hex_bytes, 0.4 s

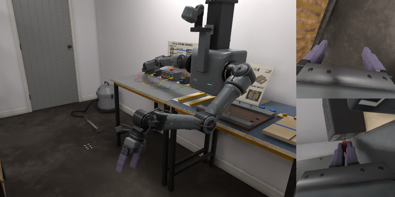R -25 477 2350, -6 39 92, 27 89 -36, 12. L -85 545 731, -32 91 -27, 45 40 80, 94. Base. Camera 527, 0 32 95, 100 0 0

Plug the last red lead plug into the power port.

8B1803841800800800FFF800800800800800800000802801805
